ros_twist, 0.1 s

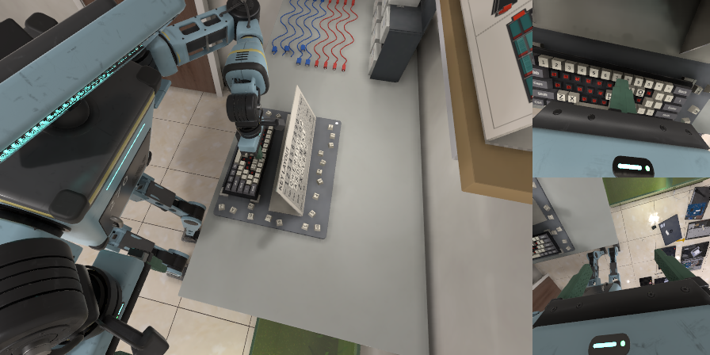R 342 -262 335, 0 0 -100, 0 -100 0, 110. L 386 214 48, 15 0 -99, 1 -100 0, 0. Base. Camera 530 -234 770, -12 46 -88, 97 24 -1

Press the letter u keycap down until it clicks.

right_twist: {linear: {x: 0.000, y: 0.000, z: 0.000}, angular: {x: 0.00, y: 0.00, z: 0.00}}
right_gripper: {position: 0.110}
left_twist: {linear: {x: 0.003, y: -0.002, z: 0.036}, angular: {x: 0.00, y: 0.00, z: 0.00}}
left_gripper: {position: 0.000}
cmd_vel: {linear: {x: 0.000, y: 0.000}, angular: {z: 0.00}}
